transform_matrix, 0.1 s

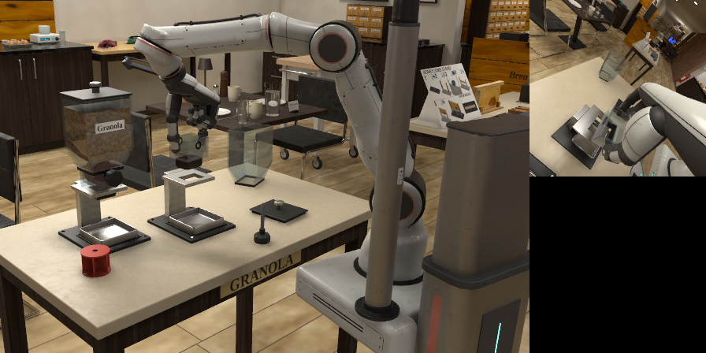R 550 271 1098, -2 1 -100, 37 -93 -2, 50, tips 22 18 177, 22 114 178, 9 65 89, -15 61 79, -31 59 72. Camera -812 937 1506, 79 -53 -31, -55 -84 3
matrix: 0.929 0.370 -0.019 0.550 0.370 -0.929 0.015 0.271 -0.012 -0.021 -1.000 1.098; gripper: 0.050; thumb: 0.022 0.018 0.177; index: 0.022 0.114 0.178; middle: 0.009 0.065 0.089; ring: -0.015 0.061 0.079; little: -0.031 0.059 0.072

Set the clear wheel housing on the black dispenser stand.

matrix: 0.968 0.252 -0.019 0.576 0.252 -0.968 0.008 0.256 -0.016 -0.013 -1.000 1.085; gripper: 0.035; thumb: 0.024 0.050 0.171; index: 0.025 0.081 0.172; ring: -0.015 0.062 0.079; little: -0.031 0.059 0.073
